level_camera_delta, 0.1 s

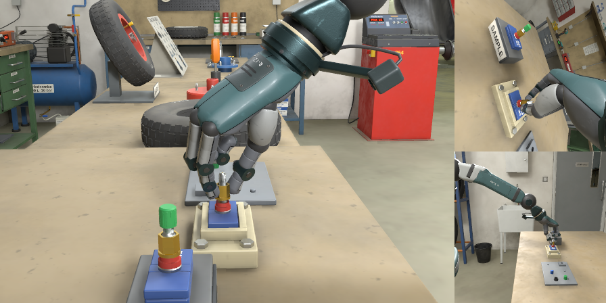R -5 174 507, -15 95 27, -89 -1 -46, 2, tips 15 34 124, 16 58 125, 6 44 73. Camera 240, 0 26 96, 100 1 0

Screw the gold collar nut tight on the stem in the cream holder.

R499501501474535492498t501511496i501491497m500500497
